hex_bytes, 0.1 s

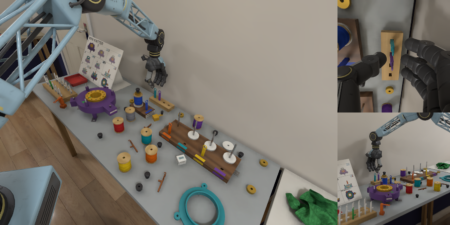R -45 512 914, 4 100 5, 65 -6 76, 24, tips 0 -25 176, 30 26 178, 0 23 178, -30 26 178. Base. Camera 645, 5 63 78, 100 -8 0

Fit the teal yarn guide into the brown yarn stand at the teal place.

8017F4828800800800D7A800800800800800800800800800800800800800800800
